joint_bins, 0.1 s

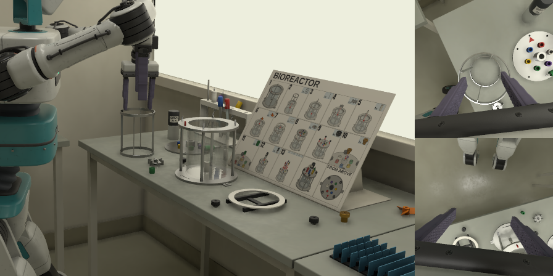R joints 115 9 -84 91 -65 98 -94, 372 26 318, 0 0 -100, 0 100 0, 128. L joints 127 81 -123 100 87 -97 117, 392 514 181, -4 17 -99, 99 17 -1, 80. Torso joints 349. Base. Camera 260 -1664 607, 17 95 -24, 98 -17 4

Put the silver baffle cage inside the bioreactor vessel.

128 128 128 128 128 128 128 255 125 129 127 129 126 132 130 159 128 128 128 128
